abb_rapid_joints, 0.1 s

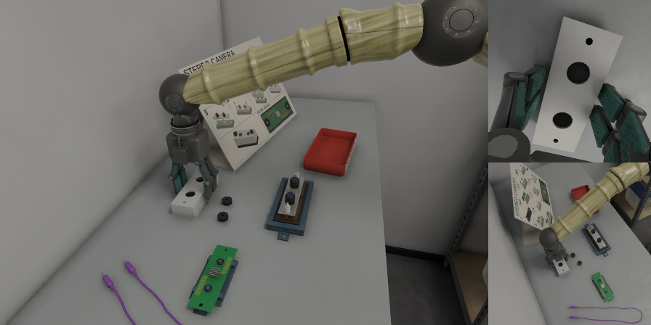R joints 111 -2 23 43 -22 -71 98, 1015 -65 35, 0 0 -100, -99 -16 0, 66. Torso joints 486. Camera 609 433 498, 40 -74 -54, -89 -45 -5
MoveAbsJ [111.0,-1.6,23.1,42.7,-22.1,-71.2,98.2], vmax, fine, tool0;
g_MoveTo 65.5;
Set_torso [486.2];

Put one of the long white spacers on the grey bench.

MoveAbsJ [111.5,-1.6,23.1,43.0,-22.0,-71.4,98.3], vmax, fine, tool0;
